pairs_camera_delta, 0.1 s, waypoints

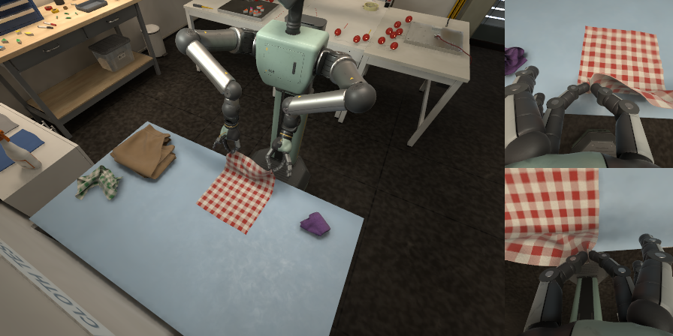R -107 -87 1170, -8 69 72, -87 -40 29, 0, tips 0 -11 145, 23 80 144, 0 6 148, -23 80 144. L 96 0 1104, -35 92 18, -87 -39 30, 0, tips 0 12 145, 23 -80 144, 0 -6 148, -23 -80 144. Base. Camera 1824, 0 -60 -80

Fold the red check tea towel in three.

R: rotation rx=-0.1 ry=+0.0 rz=+0.0 grip=+1 thumb thumb_x=+0 thumb_y=+7 thumb_z=-3 index index_x=+0 index_y=-1 index_z=+0 middle middle_x=+0 middle_y=-13 middle_z=-6 ring ring_x=+0 ring_y=+0 ring_z=+0 | L: position x=+0 y=+0 z=+0 grip=-1 thumb thumb_x=+0 thumb_y=-8 thumb_z=-3 index index_x=+0 index_y=+0 index_z=+0 middle middle_x=+0 middle_y=+12 middle_z=-5 ring ring_x=+0 ring_y=+0 ring_z=+0 | base forward=-1 left=+0 turn_left=+0.0
